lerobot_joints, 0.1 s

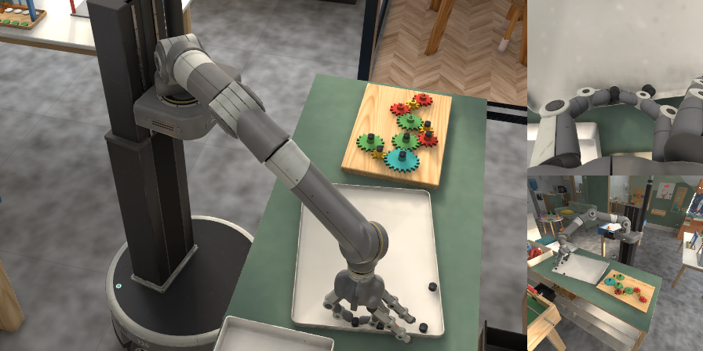R joints 41 72 32 57 -53 67 -38, 714 -310 16, 3 1 -100, 98 17 3, 13, tips 0 -20 159, 30 123 158, 0 16 161, -30 125 157. Torso joints 795. Base. Camera 950 -1252 1350, -34 66 -67, 89 46 0
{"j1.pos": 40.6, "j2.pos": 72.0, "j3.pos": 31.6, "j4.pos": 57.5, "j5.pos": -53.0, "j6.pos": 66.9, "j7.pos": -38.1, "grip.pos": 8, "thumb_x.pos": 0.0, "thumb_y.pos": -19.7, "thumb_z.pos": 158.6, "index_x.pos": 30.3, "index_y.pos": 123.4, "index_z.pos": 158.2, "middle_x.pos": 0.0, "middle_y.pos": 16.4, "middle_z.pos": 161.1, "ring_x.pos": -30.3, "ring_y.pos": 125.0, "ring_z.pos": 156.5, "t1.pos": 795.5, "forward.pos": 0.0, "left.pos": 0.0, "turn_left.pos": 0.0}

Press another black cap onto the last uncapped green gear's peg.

{"j1.pos": 40.6, "j2.pos": 72.2, "j3.pos": 31.5, "j4.pos": 57.4, "j5.pos": -53.0, "j6.pos": 66.8, "j7.pos": -38.1, "grip.pos": 0, "thumb_x.pos": 0.0, "thumb_y.pos": -18.7, "thumb_z.pos": 156.6, "index_x.pos": 30.3, "index_y.pos": 123.4, "index_z.pos": 157.2, "middle_x.pos": 0.0, "middle_y.pos": 12.4, "middle_z.pos": 158.1, "ring_x.pos": -30.3, "ring_y.pos": 123.0, "ring_z.pos": 158.5, "t1.pos": 795.4, "forward.pos": 0.1, "left.pos": 0.0, "turn_left.pos": 0.0}
